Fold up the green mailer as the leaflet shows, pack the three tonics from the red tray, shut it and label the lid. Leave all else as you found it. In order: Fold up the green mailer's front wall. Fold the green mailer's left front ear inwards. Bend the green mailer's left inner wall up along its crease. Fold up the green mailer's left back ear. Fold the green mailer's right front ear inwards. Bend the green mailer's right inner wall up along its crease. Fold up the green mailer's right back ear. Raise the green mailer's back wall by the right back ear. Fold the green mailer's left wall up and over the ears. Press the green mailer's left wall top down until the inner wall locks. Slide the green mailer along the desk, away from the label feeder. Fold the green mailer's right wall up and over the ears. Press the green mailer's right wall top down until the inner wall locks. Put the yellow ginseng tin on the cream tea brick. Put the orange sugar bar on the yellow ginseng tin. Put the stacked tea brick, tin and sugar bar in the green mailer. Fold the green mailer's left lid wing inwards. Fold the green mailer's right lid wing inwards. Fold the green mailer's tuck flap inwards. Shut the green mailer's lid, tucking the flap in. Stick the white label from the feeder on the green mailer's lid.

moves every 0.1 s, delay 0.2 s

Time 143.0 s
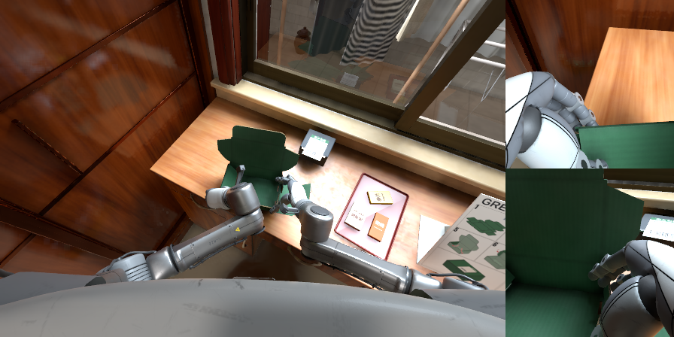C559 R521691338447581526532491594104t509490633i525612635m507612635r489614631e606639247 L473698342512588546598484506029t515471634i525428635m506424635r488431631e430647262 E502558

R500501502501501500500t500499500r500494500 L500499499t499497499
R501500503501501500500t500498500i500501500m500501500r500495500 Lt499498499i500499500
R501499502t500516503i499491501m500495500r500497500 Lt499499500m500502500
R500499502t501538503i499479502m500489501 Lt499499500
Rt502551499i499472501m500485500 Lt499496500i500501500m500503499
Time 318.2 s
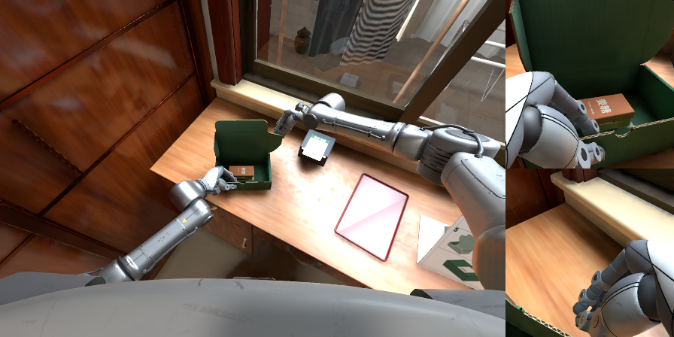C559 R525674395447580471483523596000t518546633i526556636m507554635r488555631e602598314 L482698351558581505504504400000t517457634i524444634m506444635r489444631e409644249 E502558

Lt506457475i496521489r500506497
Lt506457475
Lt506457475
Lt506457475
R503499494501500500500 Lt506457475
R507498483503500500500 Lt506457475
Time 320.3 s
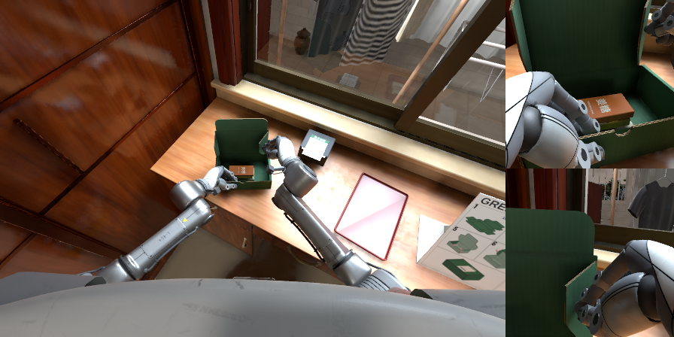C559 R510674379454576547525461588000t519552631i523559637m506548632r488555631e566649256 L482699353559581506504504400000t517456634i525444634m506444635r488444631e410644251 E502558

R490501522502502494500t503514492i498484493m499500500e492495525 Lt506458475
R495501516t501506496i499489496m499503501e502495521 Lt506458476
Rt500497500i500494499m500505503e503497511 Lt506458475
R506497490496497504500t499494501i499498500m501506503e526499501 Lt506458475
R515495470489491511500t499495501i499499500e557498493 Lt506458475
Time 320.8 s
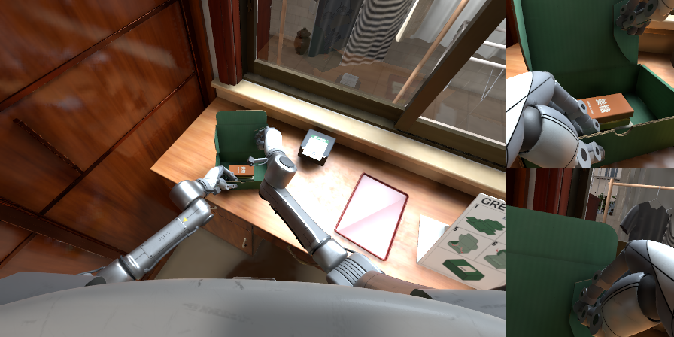C559 R506674388463577552526455586000t519551631i527557636m505549632r489555631e561647264 L482698353559581506504504400000t517456634i525444635m506444635r488444631e410644250 E502558

R526493459484486516500t499496500i500499500 Lt506458475
R533491458482483516500 Lt506458475
R528493469486486512500 Lt506458475
R515497484 Lt506458475
Rt502509497i499495498m500497499 Lt506458475
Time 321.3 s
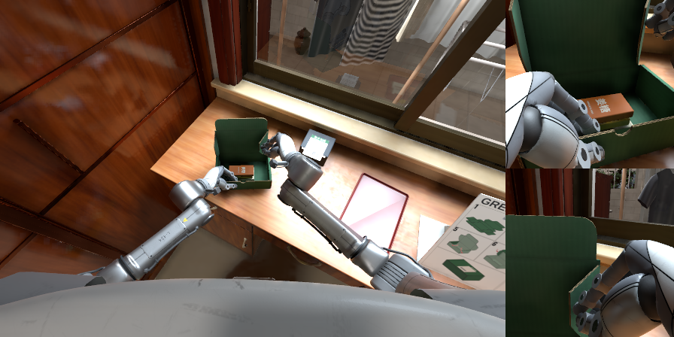C559 R515671372440575526515479596000t518544632i526556636m506554635r489555631e596640263 L482698353559581506504504400000t517456633i525444635m506444635r488444631e409644250 E502558

R498499499499499500500t505524489i496486493m499492496 Lt506458475
Rt508537478i494478488m499488493 Lt506458475
Rt506528484i495483491m499491495 Lt506458475
Rt503516491i497486494m500497498 Lt506458475
Rt501506495i498489496m500504502 Lt506458475
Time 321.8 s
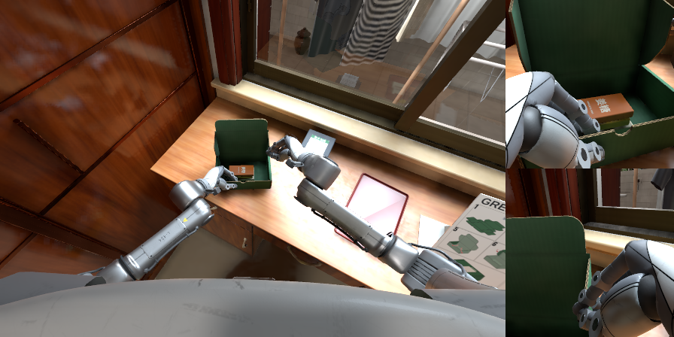C559 R517670369436574521512483598000t519553629i526557636m505547631r489555631e600639264 L482698353559581506504504400000t517456633i525444635m506444635r488444631e410644250 E502558

R497490502498499492500t500501497i499493498m501507503r500503500 Lt506458475
R493474505496498479500t498486502i498509502m501515504r500510501 Lt506458475
R491462507494497470500t495471503i502521502m501525504r500521501 Lt506458475
R490460507494497467500t495468503i502523503m501527503r500516500 Lt506458475
R489460506493497467500t496478502i500518500m500518501 Lt506458475
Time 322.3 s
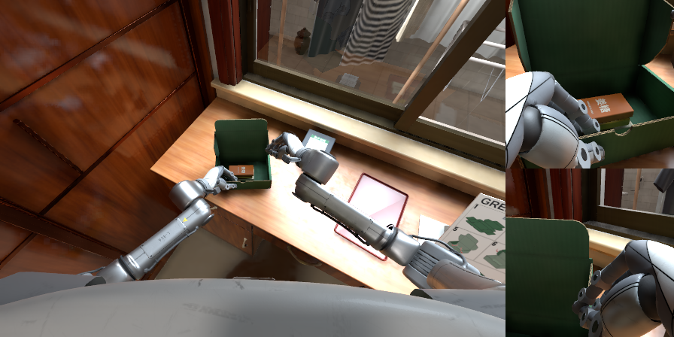C559 R516664370451585518507484598000t518547629i527560637m506555633r489561632e601633277 L482699353559581506504504400000t517456633i525444635m506444635r488444631e409644250 E502558

R489461506493497467500t498491501i498507499r500506499e475463568 Lt506458475
R481462510495497474500t500499501 Lt506458475
R469465518497498487500t500502501i499500499 Lt506458475
R468473528498499496500t500502501i499499499 Lt506458475
R480483537t500502501 Lt506458475
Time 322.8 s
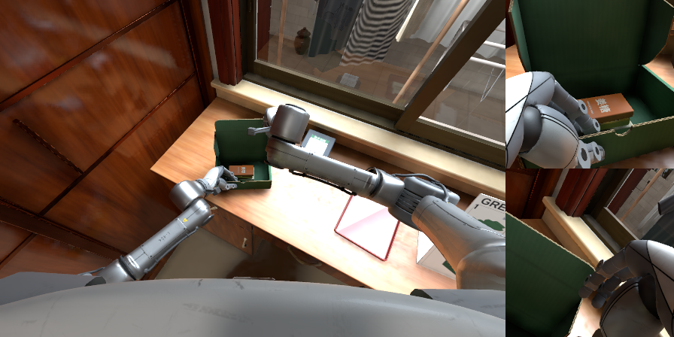C559 R511645374498600508497492600043t514520632i527581637m506578635r489578631e587617307 L482699352559581506504504400000t517456633i525444635m506444635r488444631e410644250 E502558

R492498534i499499499 Lt506458475
R498514524t500501501e493495507 Lt506458475
R501523513 Lt506458475
R501524505t500499500i500498500 Lt506458475
R501518500t500502500i500494499m500496500r500496500 Lt506458475
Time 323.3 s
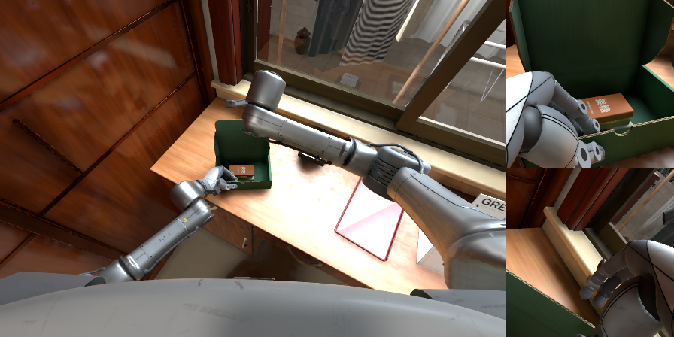C559 R503645389500600506496494600040t514522634i525579636m506578635r489578631e579612314 L482698352559581506504504400000t517456633i525444635m506444635r488444631e410644250 E502558

R501509499t501504500i500493499m500495500r500495500 Lt506458475
Ri499494500m500495500 Lt506458475
Rt501504500i499496500m500495500r500495500 Lt506458475
Rt501503500i500496500m500495500r500495500 Lt506458475
R500500500t501503500i500495500m500495500r500495500 Lt506458475
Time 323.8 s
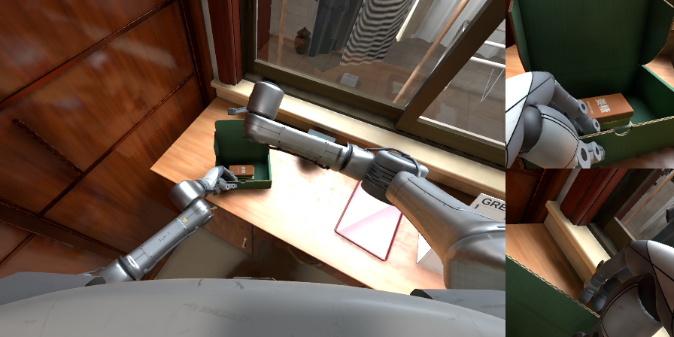C559 R503649389500600507496493600031t514525634i525572635m506573635r489574631e579614312 L482698352559581506504504400000t517456633i525444635m506444635r488444631e410644250 E502558

Rt501503500i500495500m500495500r500495500 Lt506458475
Rt501504500i500495500m500495500r500495500 Lt506458475
Ri500495500m500495500r500495500 Lt506458475
Rt501504500i500495500m500495500r500495500 Lt506458475
Rt501504501i500495500m500495500r500495500 Lt506458475
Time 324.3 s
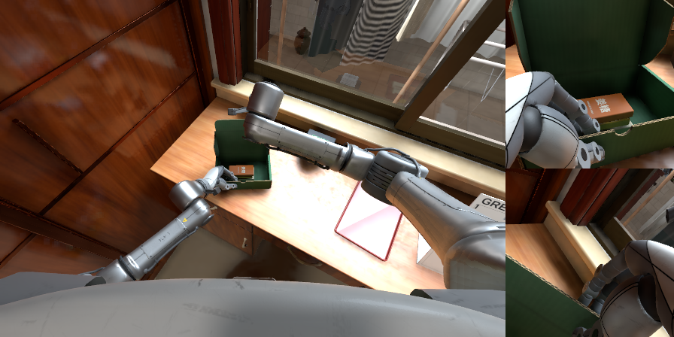C559 R503649389500600507496493600019t515530634i525565635m506565635r489566631e578614312 L482698352559581506504504400000t517456633i525444635m506444635r488444631e410644250 E502558

Ri500495500m500495500r500495500 Lt506458475
Rt501504500i500495500m500495500r500495500 Lt506458475
Rt501506500i500495500m500495500r500495500 Lt506458475
Rt501506500 Lt506458475
Rt501505500 Lt506458475
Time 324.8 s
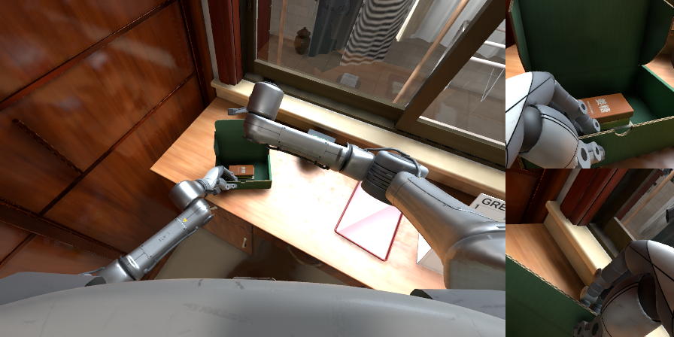C559 R503649389500600507496493600006t516536634i525558636m506557636r489558631e578614312 L482698352559581506504504400000t517456633i525444635m506444635r488444631e410644250 E502558

R501500496506500500500t500505499i499497499m500498499r500497500 Lt506458475
R501501490515500500500t501513496i498492497m500496498r500495500 Lt506458475
R501502485521500501500t502521492i497488495m500493496r500496498 Lt506458475
R501503483523500501500t502523490i497488494r500495498e513520475 Lt506458475
R501504483523500501500t502524490i497487494m499492496r500494497e511518475 Lt506458475
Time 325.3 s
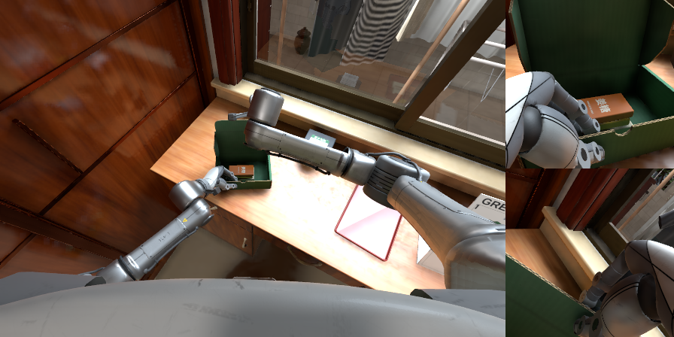C559 R503649387500598520496480598000t517539635i524554635m506555636r489555632e582619307 L482698352559581506504504400000t517456633i525444635m506444635r488444631e410644250 E502558

R501505484523500501500t502523491i498487495r500495498e509518476 Lt506458475
R501506484523500501500t502522491r500494497e507517476 Lt506458475
R501508485523500501500t502522491e505516478 Lt506458475
R501510486523500501500t502523491e503513480 Lt506458475
R500512487523500501500t502523491e500511484 Lt506458475
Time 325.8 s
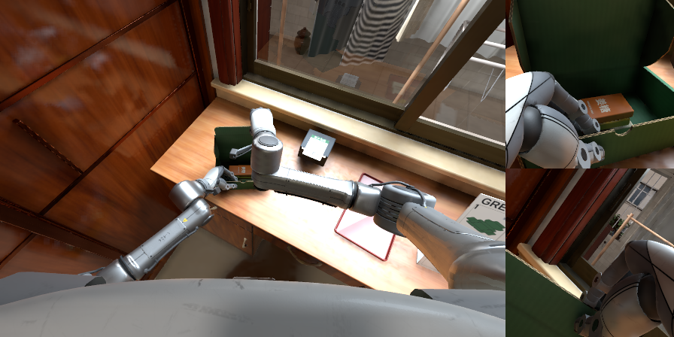C559 R504650380498582558497442582000t517540634i525554636m506554635r488555632e587628295 L482699353559581506504504400000t517456633i525444635m506444635r488444631e410644250 E502558

R500513488523500501500t502523491e498509488 Lt506458475
R500514488523500501500t502523491e495508492 Lt506458475
R500515489523500501500t502523491e491506495 Lt506458475
R500515489523500500500t501522491e487506497 Lt506458475
R500519490522500500500t501522491e481506498 Lt506458475
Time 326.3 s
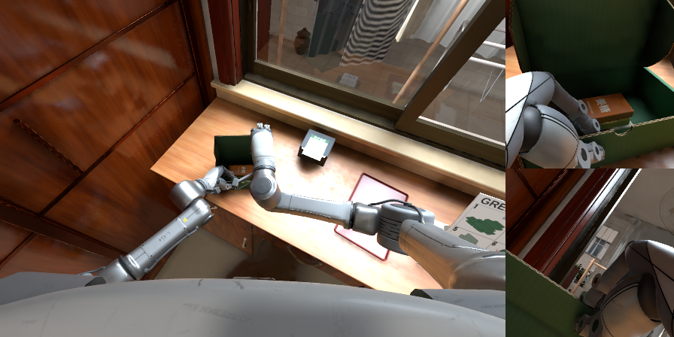C559 R504653375497552586498414552000t517540634i526554636m506554635r488555632e586632290 L482698353559581506504504400000t518456633i525444635m506444635r488444631e410644251 E502558

R500525490522500501500t501522491e473508498 Lt506458475
R500530495517500501500t501522492 Lt506458475
R500530503t501522492 Lt506458475
R500526510501500500500t501522491r501496498 Lt506458475
R500523514t501523491i496486494r501497499 Lt506458475
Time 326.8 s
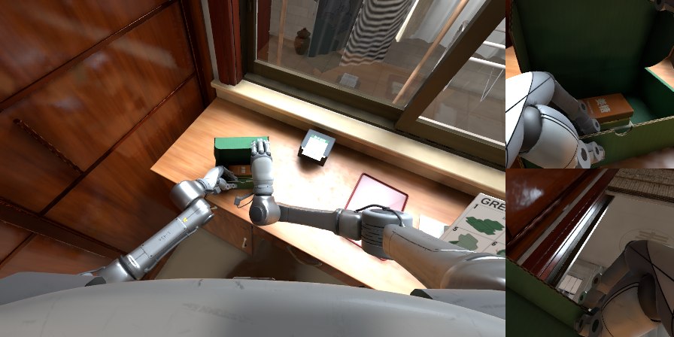C559 R504662371496517598499402517000t517539634i526554636m506555635r488553631e574636289 L482699353559581506504504400000t518456633i525444635m506444635r488444631e410644251 E502558

R500520512t503524490 Lt506458476
Rt503524491r500494497 Lt506458476r501506497
R500511504t503525490 Lt506458475
Rt503525490 Lt506459475
Rt503525490r500493497 Lt506459475
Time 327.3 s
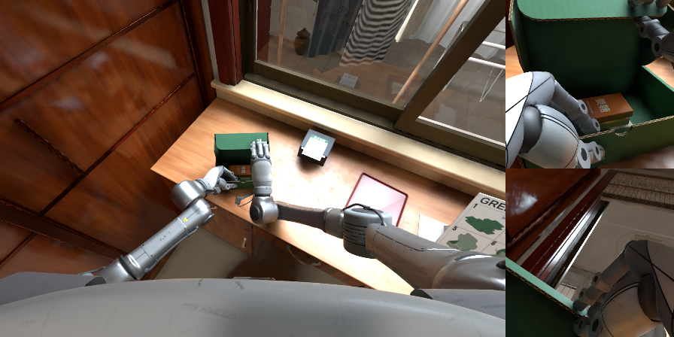C558 R504667375497514599500401514008t517539635i527561638m506564638r489558633e567636290 L482699353559581506504505400000t518456633i525443635m506444635r489444631e410644251 E502558

Rt503524491i495481493m500484494r500494497 Lt506459476
R501504501495493501500t501512496i497491497m500492497r500497499 Lt506459476
R503495497495482503500t500499500i499500500m499500500r500501500 Lt506459476
R505488491496476504500i500501500m499501500 Lt506459476r500506498
R506484487497476504500t500498500 Lt506459476
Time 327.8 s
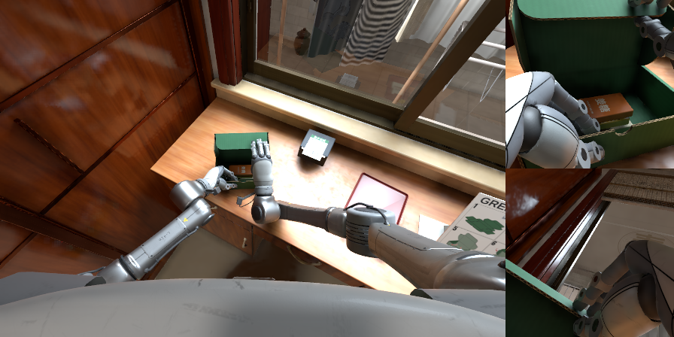C559 R504666374486516598500401516006t517539635i526560637m507563638r489560633e574634291 L483698353559581506504504400000t518456633i525443635m506444635r489444631e410644251 E502558

R504486480498483503500i500502500m500503500r500501500 L499510498t506458475
R502490473499491502500i500501500m500501500r500499499 Lt506458475
R499488472491497501500t499496500i500504500m500504500r500502499 Lt506458475
R496478479477500500500t499494500i499507499m500504499r500510500e536490491 Lt506459475r500506497
R494469486465500499500t499492500i499512500m500506498r500510499e539486492 Lt506459476
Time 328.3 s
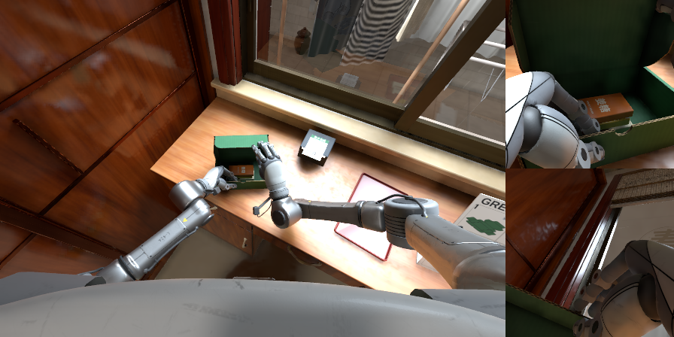C559 R504658361463526589499404527014t516535635i527563637m506567638r489562632e593628291 L482698353559581506504504400000t518456633i525443635m506444635r489444631e410644250 E502558

R493465489459500499500t499491500i498510499m500507498r500510499e532486495 Lt506459476
R494473491468499500500t498490499i499509498m500508498r500509499 Lt506458475
R495487494485498500500t498490500i499508499m500509499r500510500 Lt506459475
R498497499t498490499i500509499m500509499r500510500 Lt506459475
R500500501500500500500t499494500 Lt506459476
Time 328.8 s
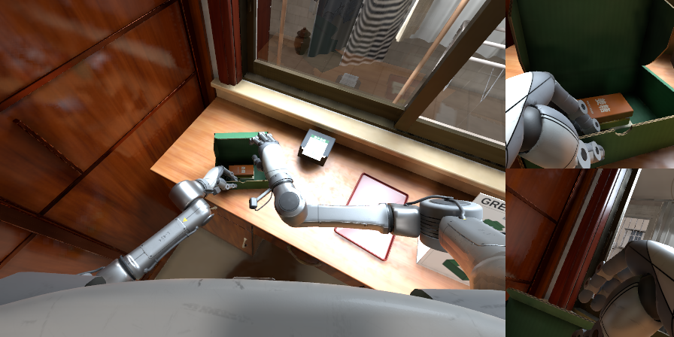C559 R502648356463565566497428570038t514523634i525576635m506577635r489577632e606623290 L482698353559581506504504400000t518456633i525443635m506444635r489444631e410644250 E502558

Rt500498500 Lt506458476
R500500500t500502500i500501500m501500500r500500499 Lt506458475
R498497503490501500500t500499500i500503500m500503500r500503500 Lt506458475
R495493508474501500500t499496500i500504500m500504500r500505500e498487519 Lt506458475
R492490510463500499500t499496500i500504500e497474534 Lt506459475
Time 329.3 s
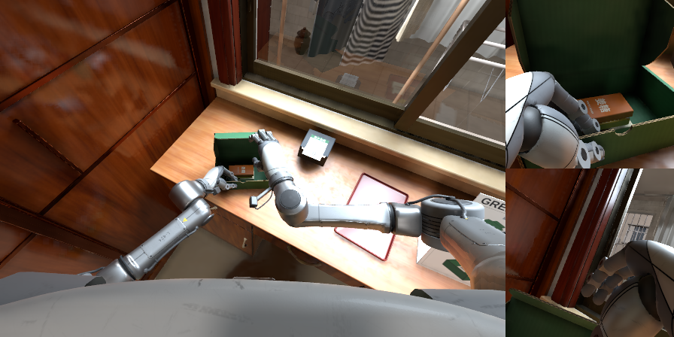C559 R502648357464569563498432573049t513519634i525583635m507583635r489583631e606622290 L482698353559581506504504400000t518456633i525443635m506444635r489444631e409644250 E502558

R492490510459499498500r500502500e494465543 Lt506459475
R492492509458499498500e491458546 Lt506458475
R492493510458500498500e488455545 Lt506458475
R493493510458500498500e484454543 Lt506458475
R493493510458500498500 Lt506458475
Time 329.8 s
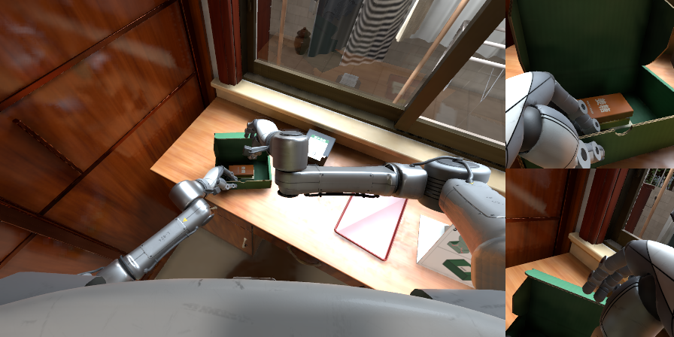C559 R498645360465594503496496600056t513515634i525587635m506587635r489588631e602605310 L482699353559581506504504400000t518456633i525443635m506444635r489444631e410644250 E502558

R493494515463500498500 Lt506458475
R493495523470500498500 Lt506459475
R495498534480500499500 Lt506458475
R497500544 Lt506458475
R499507545 Lt506458475
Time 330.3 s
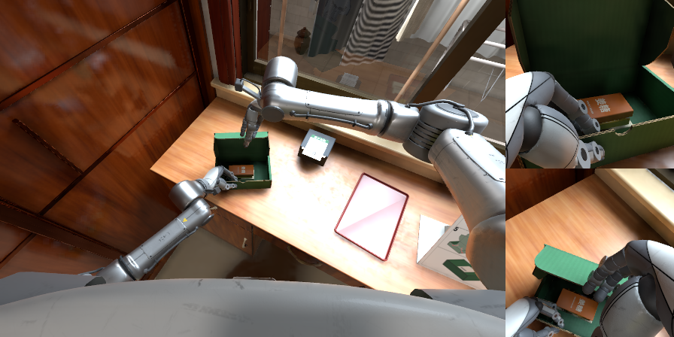C559 R494642368468580449496553585056t513515634i525587635m506587635r489588631e589588326 L482698352559581506504504400000t518456633i525443635m506444635r489444631e410644250 E502558

R500515538 Lt506458475
R500523524 Lt506458475
R500528511 Lt506458475
R501531502 Lt506458475
R501531499e494513495 Lt506459475
